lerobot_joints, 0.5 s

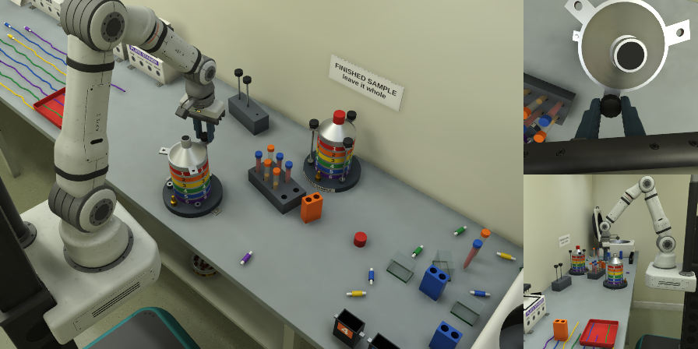R joints -13 16 125 0 39 168, 458 92 191, 0 0 -100, -42 91 0, 25. Torso joints 531. Base. Camera -170 -842 1203, 46 51 -72, 75 -67 0
{"j1.pos": -12.9, "j2.pos": 15.6, "j3.pos": 125.0, "j4.pos": 0.4, "j5.pos": 39.4, "j6.pos": 167.9, "grip.pos": 23, "t1.pos": 530.8, "forward.pos": 0.0, "left.pos": 0.0, "turn_left.pos": 0.0}

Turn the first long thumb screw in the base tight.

{"j1.pos": -12.8, "j2.pos": 15.6, "j3.pos": 125.1, "j4.pos": 0.4, "j5.pos": 39.2, "j6.pos": 166.9, "grip.pos": 37, "t1.pos": 530.8, "forward.pos": 0.1, "left.pos": 0.0, "turn_left.pos": 0.0}
